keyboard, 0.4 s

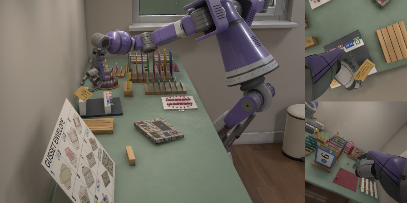R 242 448 2365, -10 99 -10, -99 -10 1, 0, tips 33 78 94, 29 110 121, 5 40 64, -10 38 59. L -312 601 1680, -72 64 -26, -61 -77 -22, 33, tips 14 -23 124, 24 -71 125, 6 -70 125, -10 -40 66. Base. Camera 730, 0 37 93, 100 1 0

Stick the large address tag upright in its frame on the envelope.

L> f5 q7 index 0 0 1
